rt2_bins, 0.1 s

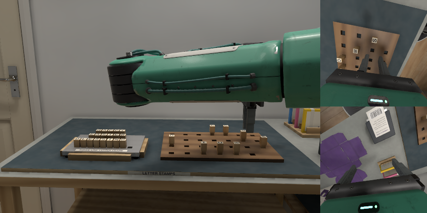R 575 64 246, 0 0 -100, 0 100 0, 110. L 439 399 89, 0 -1 -100, -97 -24 0, 29. Base. Camera -357 418 320, 93 30 -22, 30 -95 -1

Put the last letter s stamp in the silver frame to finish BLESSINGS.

0 128 128 128 128 128 128 0 132 118 126 128 128 128 188 128 128 128
